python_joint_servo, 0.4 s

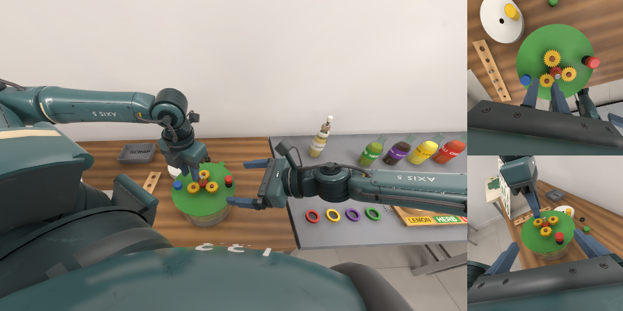R joints 95 10 -118 103 0 9 -96, 327 182 1040, -19 87 -46, 98 22 1, 110. L joints 104 89 -111 140 -96 85 58, 281 319 1022, 2 0 -100, 11 -99 0, 25. Torso joints 483. Base. Head 34 46. Camera 96 45 1412, 58 39 -72, 56 -83 0
right.servo_j([1.657, 0.173, -2.062, 1.801, -0.009, 0.153, -1.675])
right.gripper.move(0.110)
left.servo_j([1.813, 1.556, -1.937, 2.443, -1.677, 1.478, 1.005])
left.gripper.move(0.025)
torso.move(0.483)
base.move(0.000, 0.000, 0.000)
head.move(0.600, 0.799)

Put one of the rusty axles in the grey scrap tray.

right.servo_j([1.657, 0.173, -2.062, 1.802, -0.009, 0.152, -1.675])
left.servo_j([1.805, 1.558, -1.935, 2.469, -1.675, 1.478, 1.026])
